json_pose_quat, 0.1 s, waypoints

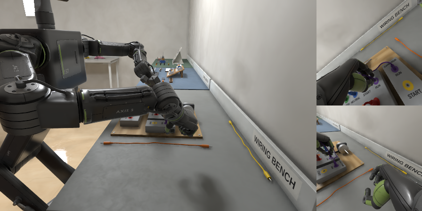R 543 -188 98, -23 42 -88, 88 48 0, 14, tips 17 27 107, 17 68 108, 6 43 74, -10 40 66, -21 39 60. L 498 104 73, 6 -3 -100, -100 0 -6, 0, tips 16 -42 124, 25 -59 126, 5 -52 123, -10 -43 55, -22 -42 50. Base. Camera 518 -798 407, -6 94 -33, 100 6 0
{"right": {"position": [0.543, -0.188, 0.098], "rotation": [0.210, -0.495, -0.833, -0.126], "gripper": 0.014, "thumb": [0.017, 0.027, 0.107], "index": [0.017, 0.068, 0.108], "middle": [0.006, 0.043, 0.074], "ring": [-0.010, 0.040, 0.066], "little": [-0.021, 0.039, 0.060]}, "left": {"position": [0.498, 0.104, 0.073], "rotation": [0.011, -0.707, 0.707, -0.030], "gripper": 0.000, "thumb": [0.016, -0.042, 0.124], "index": [0.025, -0.059, 0.126], "middle": [0.005, -0.052, 0.123], "ring": [-0.010, -0.043, 0.055], "little": [-0.022, -0.042, 0.050]}, "base": [0.000, 0.000, 0.000]}

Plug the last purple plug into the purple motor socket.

{"right": {"position": [0.543, -0.189, 0.098], "gripper": 0.015, "index": [0.018, 0.068, 0.108]}, "left": {"position": [0.495, 0.105, 0.062], "rotation": [0.013, -0.708, 0.706, -0.030], "thumb": [0.016, -0.058, 0.117], "index": [0.022, -0.047, 0.122], "middle": [0.005, -0.047, 0.121], "little": [-0.021, -0.042, 0.051]}}
